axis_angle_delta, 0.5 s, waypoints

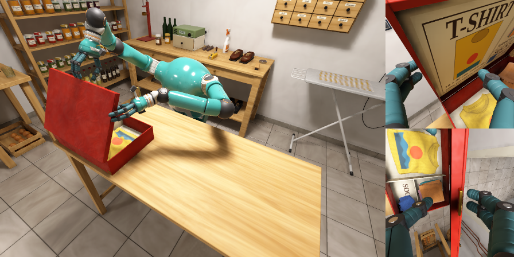R 658 -111 376, 48 -2 -88, 88 5 48, 56, tips 0 -37 146, 12 36 146, -12 36 147. L 701 63 272, 88 -46 -11, -47 -82 -32, 96, tips 0 57 145, 12 -56 147, -12 -55 147. Base. Camera 1081 647 714, -69 -36 -63, -50 86 5

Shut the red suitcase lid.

right position: 0.1 -0.2 0.0; rotation: 0.41 0.54 -0.73 3.1; gripper: 5.7; thumb: 0.0 -0.1 0.0; index: 0.0 -0.1 0.0; middle: 0.0 0.0 -0.1
left position: 0.0 0.0 0.0; rotation: -0.18 0.37 0.91 0.1; gripper: 9.6; thumb: 0.0 0.0 0.0; index: 0.0 0.0 0.0; middle: 0.0 0.0 0.0
base: 0.0 0.0 0.0
